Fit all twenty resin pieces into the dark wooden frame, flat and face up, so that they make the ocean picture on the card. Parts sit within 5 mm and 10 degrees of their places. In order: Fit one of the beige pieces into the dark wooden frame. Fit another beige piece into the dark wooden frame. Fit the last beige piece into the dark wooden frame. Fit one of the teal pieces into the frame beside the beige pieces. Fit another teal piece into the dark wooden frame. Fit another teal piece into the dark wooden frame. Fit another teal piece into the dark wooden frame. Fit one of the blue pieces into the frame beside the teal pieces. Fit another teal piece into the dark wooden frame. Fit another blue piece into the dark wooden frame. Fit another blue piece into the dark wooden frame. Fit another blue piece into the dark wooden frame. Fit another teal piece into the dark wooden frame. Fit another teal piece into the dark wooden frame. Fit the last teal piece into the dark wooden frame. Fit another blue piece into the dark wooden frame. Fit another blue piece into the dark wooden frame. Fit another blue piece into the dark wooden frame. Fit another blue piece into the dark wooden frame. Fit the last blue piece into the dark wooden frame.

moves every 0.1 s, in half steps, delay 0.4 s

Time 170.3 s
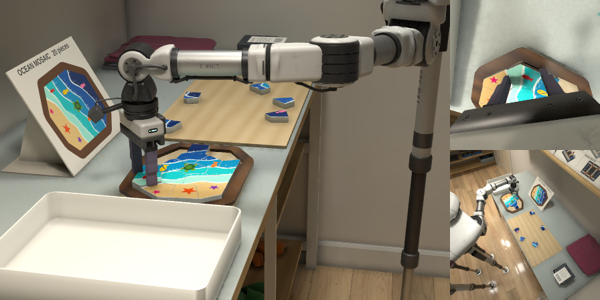C522 R458651591500600499452500588062e549591587

hold
R500488500
R501474501
R505468509
R510472520500502500513
R520482549500506500500
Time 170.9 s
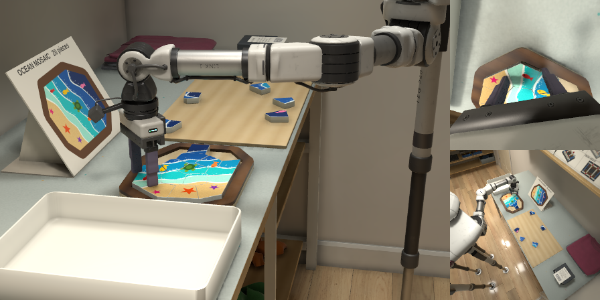C522 R458651591500600499452500588068e549591587

R532490578500510500500
R543494606500514500500
R550498619501516499500
R552500628501516499500e507498496
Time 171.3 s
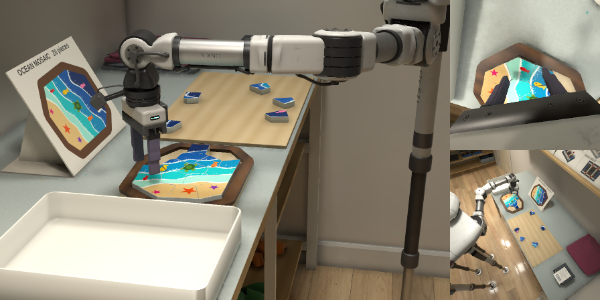C522 R459645594500600499453500588068e550588586

R555502628500516497500
R553500629500516497500
R553500629500516500500
R553500629500516500500
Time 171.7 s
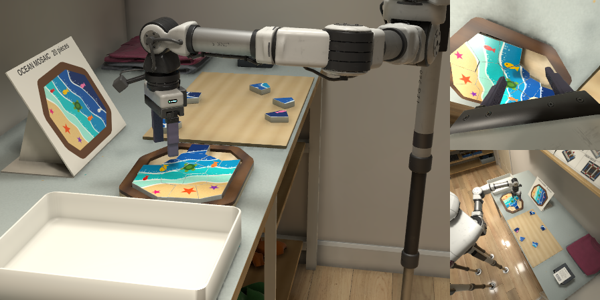C522 R468644616500600500462500593081e554585584

R553500629501516499500
R553500629501516499500
R553500629501516499500
R552500628501516499500e446500548
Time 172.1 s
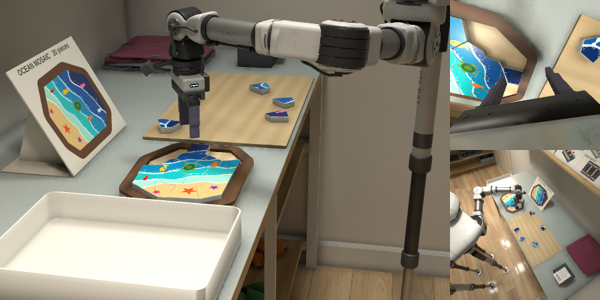C522 R480644642499600499473501596081e552584586

R552500628501516499500e441500557
R552500628501516501500e439496567
R552500628501516501500e439494576
R553500629500516500500
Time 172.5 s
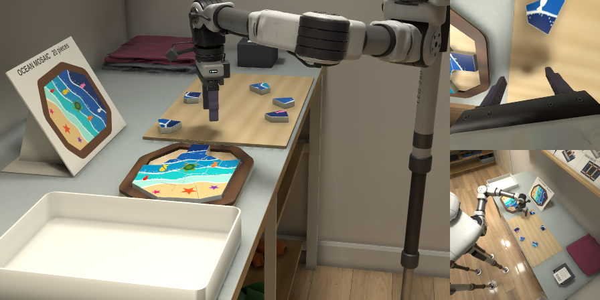C522 R491643669500600499484501599081e544581593

R553500629501516499500
R552498628501516499500
R552498628501516499500
R552500628501516501500
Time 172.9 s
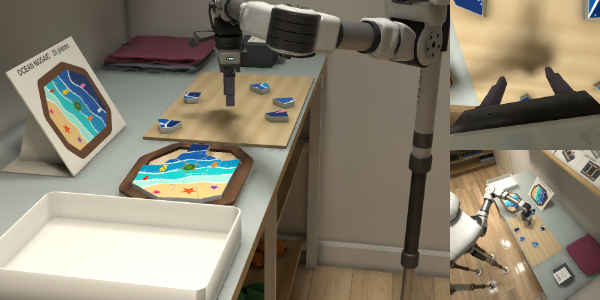C522 R502643695499600500496500600081e531581606

R552504625501516501500
R547508613501514501500
R540512596501512499500e483514595
R526516565501508499500e491516565
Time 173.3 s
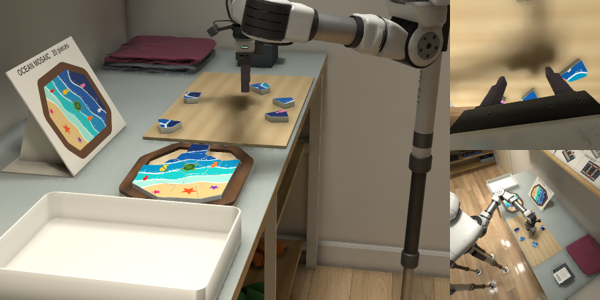C522 R513643722500600500508500600081e520579628

R515518535e495514537
R506514513501502501500e498510515
R502510506
hold
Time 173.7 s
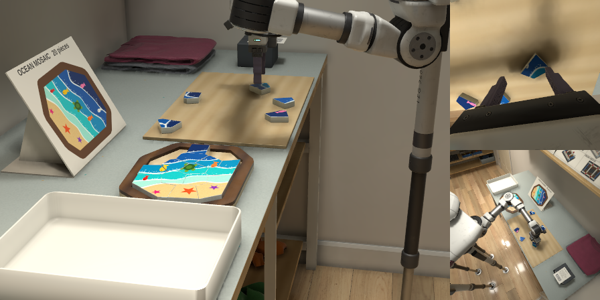C522 R523645744500600500517500599081e514580651

R500502500
hold
hold
hold
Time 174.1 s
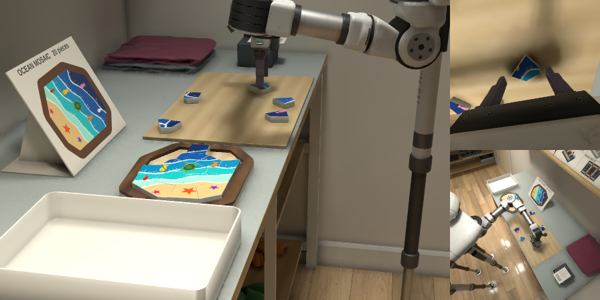C522 R524648747499600500518500598081e513582656

R500504500
R500510497
R500516497
R500516500
R500514500
R500510500
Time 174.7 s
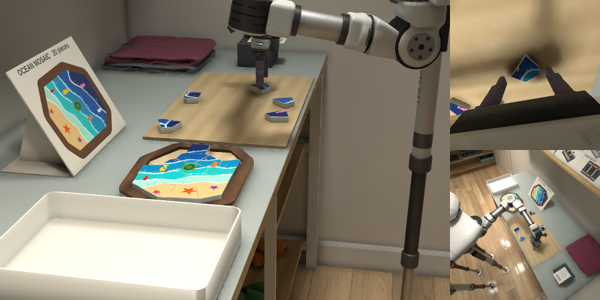C522 R524649747499600500518500598081e513582656

R500508500501500499500
hold
hold
R500500500
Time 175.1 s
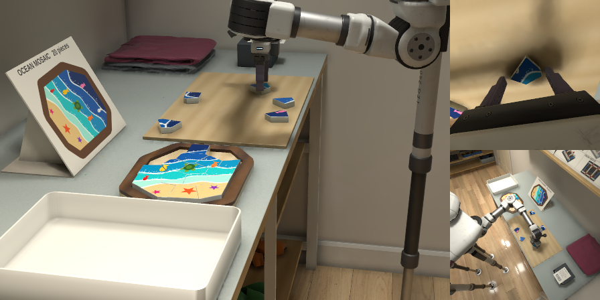C522 R524651747499600500518500598081e513583656

R500500500500500500479
hold
hold
hold
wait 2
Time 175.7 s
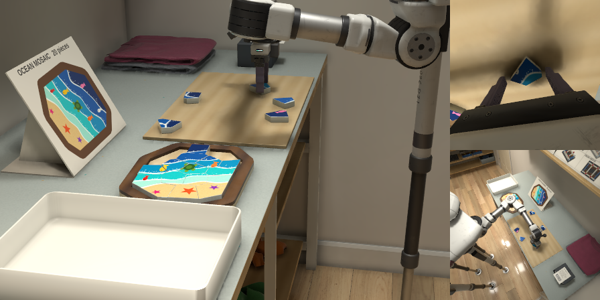C522 R524652747500600501518499598081e513584656

R500500500500500500493
R500500500500500500504
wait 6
R500488500
R500476500
R500468500
R500468497
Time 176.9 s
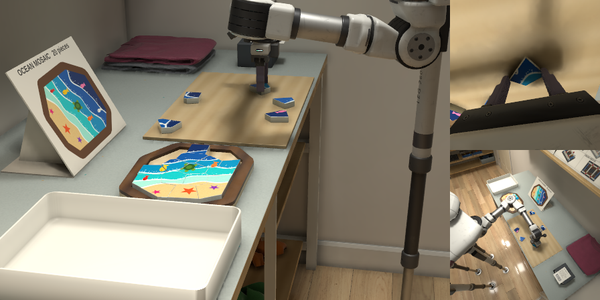C522 R524652747500600501518499598065e513584656

R498470491500504500500
R494476478500508500500
R490486450500518500500
R486494421499528499500
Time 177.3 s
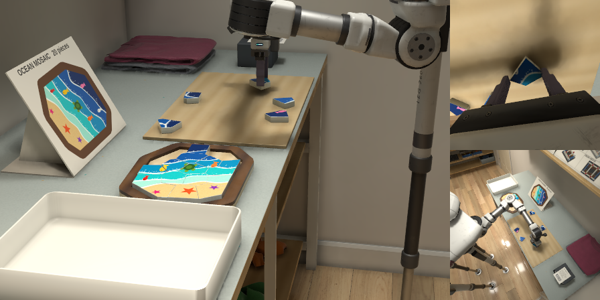C522 R524648747500600501518499598065e513582656

R479498395499538499500
R477500381499542499500
R476500374499544501500
R476500374499546501500
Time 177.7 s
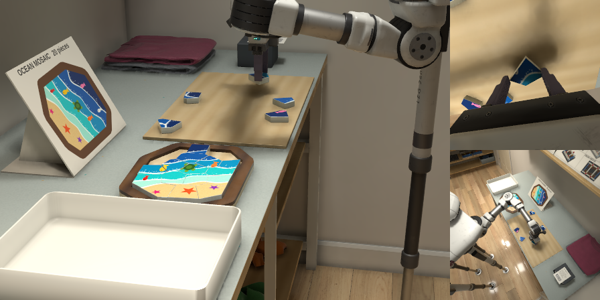C522 R523643740500600501527499596065e514580650

R476500374499546499500
R475502372499546499500
R475502372499546499500e570526395
R476500374499546501500e577526402
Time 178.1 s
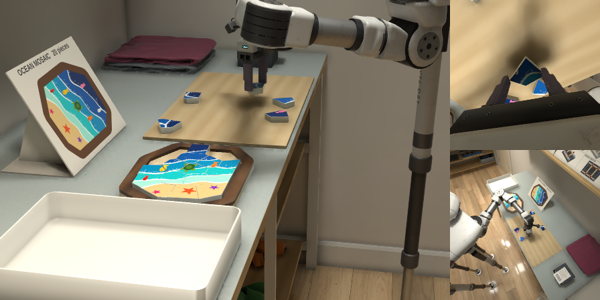C522 R518643715500600501555499584065e520582627

R476500374499546501500
R476500374499546499500
R476500374499546499500
R475500375499546499500
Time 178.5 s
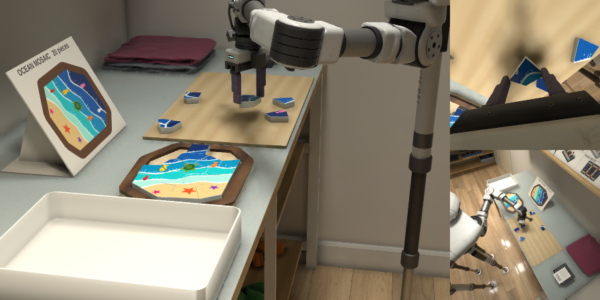C522 R512643689500600501579499561065e533586603

R476500374499546501500
R476500374499546501500
R476500374499546499500
R476500377499546499500
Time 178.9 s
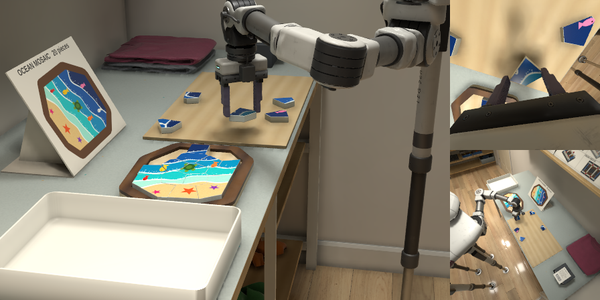C522 R508643666500600501593500536065e550591585

R478504388500542500500
R483506405499534501500
R488510436497524500500
R492510464497514500500
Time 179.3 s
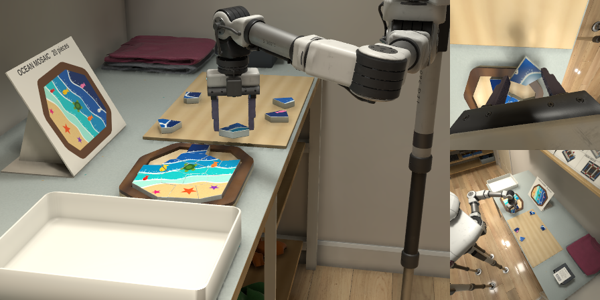C522 R502643637501600500600499500065e567594576

R497508487500506500500
R499504499
R500502500
hold
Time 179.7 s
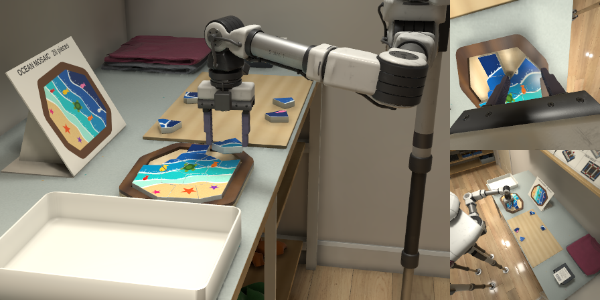C522 R498645619500600499598500478065e576596573

R500500500
hold
hold
R500502503
R500504503
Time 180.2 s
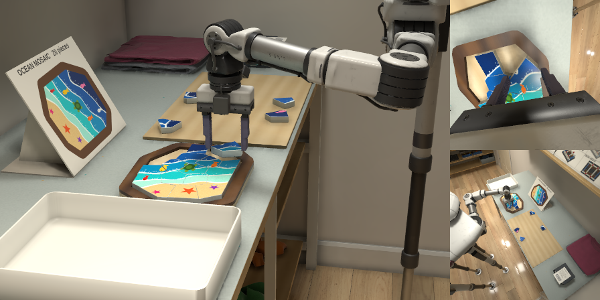C522 R498646618500600500597500477065e576597573

R500504503
R500504503
R500506500
R500510500
R500510500
R500508500
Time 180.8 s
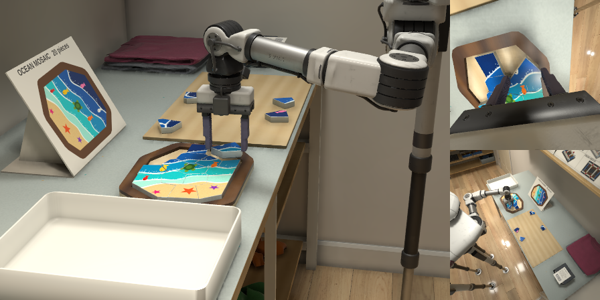C522 R498647619500600500597500477065e576597573

R499504499
R496504496
hold
R499502499
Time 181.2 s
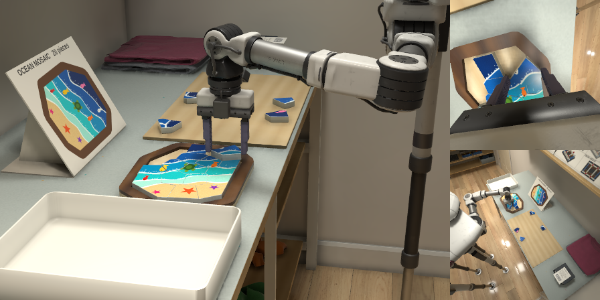C522 R498648619500600500597500477065e576598573

R500504500
R500506500
R500506500
hold
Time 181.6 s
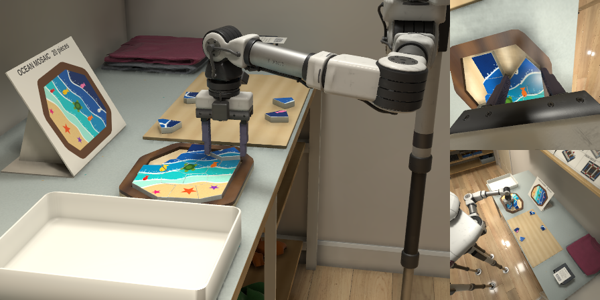C522 R498649619500600500597500477065e576598573

hold
R500500500500500500510
R500502500500500500505
hold
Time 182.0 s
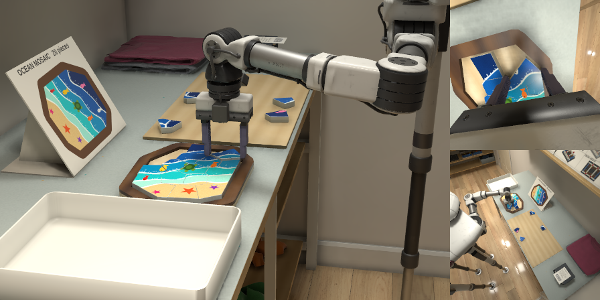C522 R498650619500600500597500477065e576599573

hold
hold
hold
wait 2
R500486500e497504500
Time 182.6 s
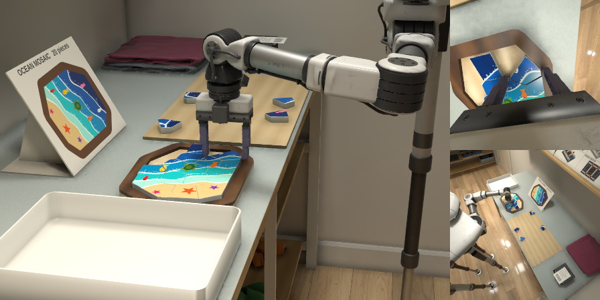C522 R498651619500600500597500477075e576599573

R499474501
R494468508500498500500
R489472521500496500500
R475480547500490500500
R459490571500484500500
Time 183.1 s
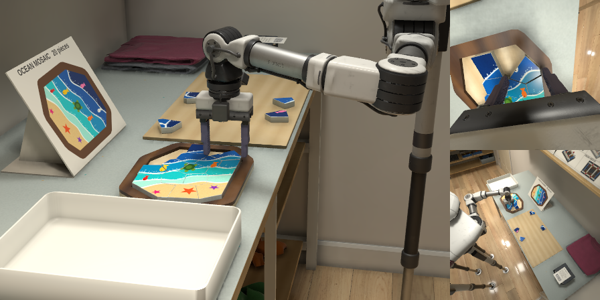C522 R498650618500600499597500477070e576599573

R445496595500478500500
R438498608500476500500
R435500614500474500500
R434500615501474501500
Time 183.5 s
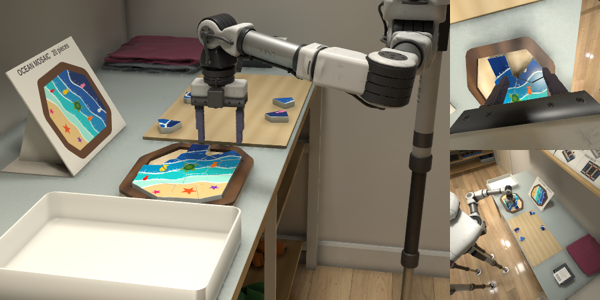C522 R494644625500600500598500482070e571597574

R434500615501474501500
R435502614501474501500
R442508603501476501500
R451514586501480501500
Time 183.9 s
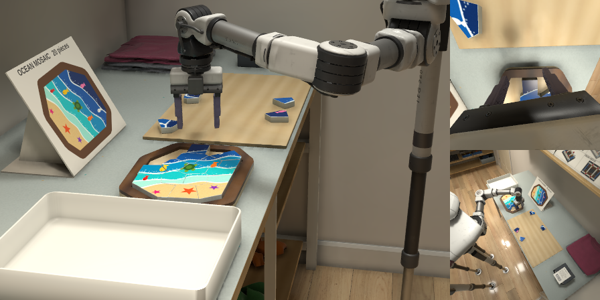C522 R483643644501600499600499497070e551594585

R468516558501488501500
R481518533501494501500
R491516511
R497512503
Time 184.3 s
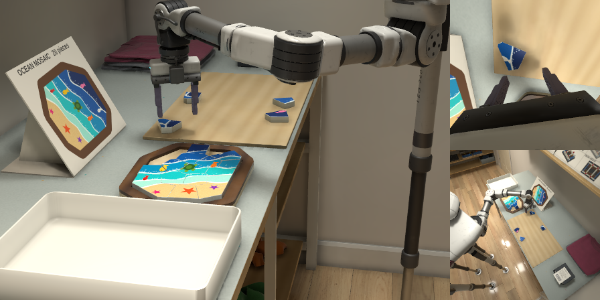C522 R469645670501600500598499517070e533592602

hold
hold
hold
hold
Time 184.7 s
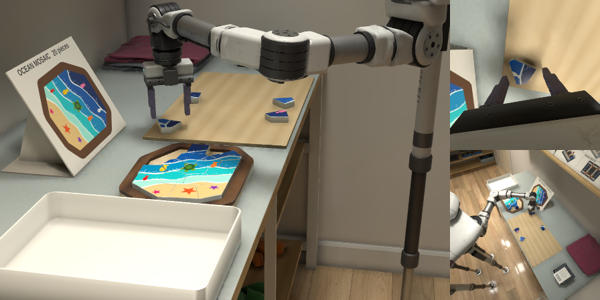C522 R465648676500600501598500522070e527594609

hold
R500506500
R499510501e499510501
R499514501499500501500e499514501
R499516501
R501514501
R500512500
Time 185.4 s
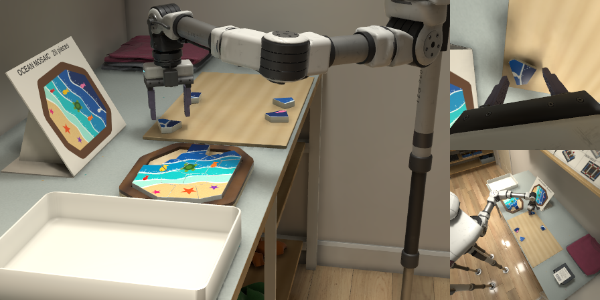C522 R465649676500600501598500521070e527594608

hold
R500504500
hold
R500500500500500500477
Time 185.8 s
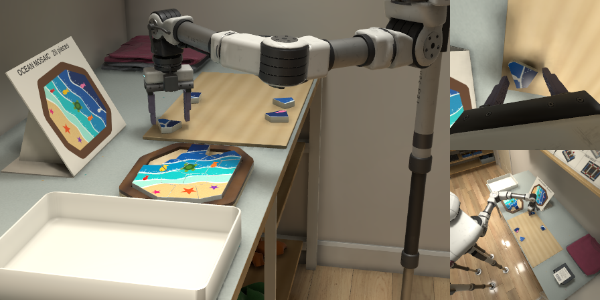C522 R465652676499600500598501522070e527597609

R500500500
hold
hold
hold
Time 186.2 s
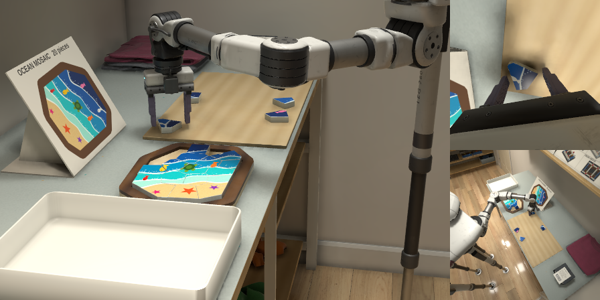C522 R465653676499600500598501521070e527597609

hold
R500500500500500500494
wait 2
R500488500
R500476500
R500468500
R501468499
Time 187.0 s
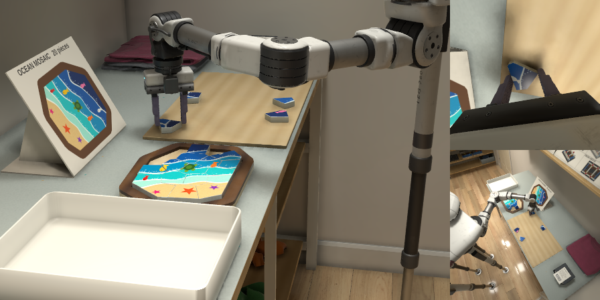C522 R465653676499600500598501522053e527597609

R503470495500494500500
R508474488500484500500
R517484471500464500500
R530492455499446499500
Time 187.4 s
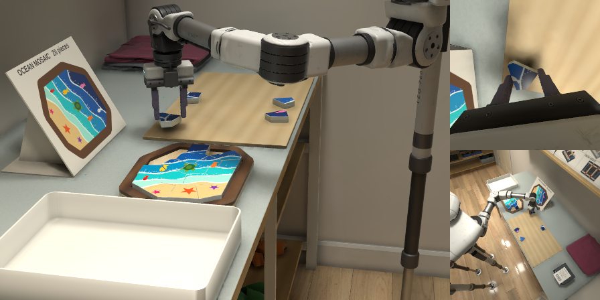C522 R465649676499600500598501522053e527595609

R541498437500428500500
R544498429500418500500
R545500425501412499500
R547500426501410499500
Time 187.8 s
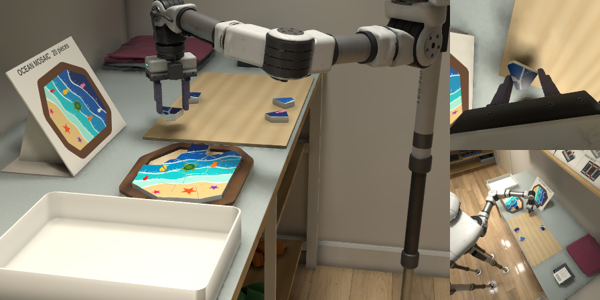C522 R468644672499600500592501539053e529592606

R548500425499410499500e564498446
R548500425499412499500e565498450
R547500426500412500500e569500452
R545502428500412500500
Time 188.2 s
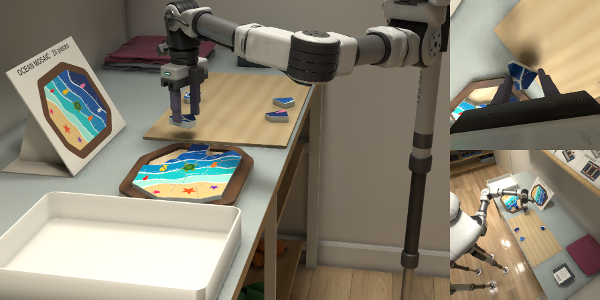C522 R477643657499600500555500583053e540591594

R543504435499420499500
R536506444500434497500
R525508462500456500500
R513510478500474500500
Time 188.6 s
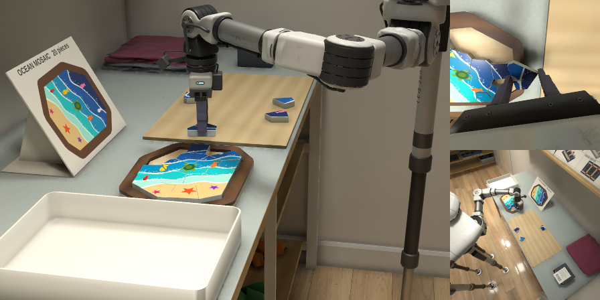C522 R486643642499600500494500600053e554591583

R506508492
R501506499
R500504500500500500500
hold
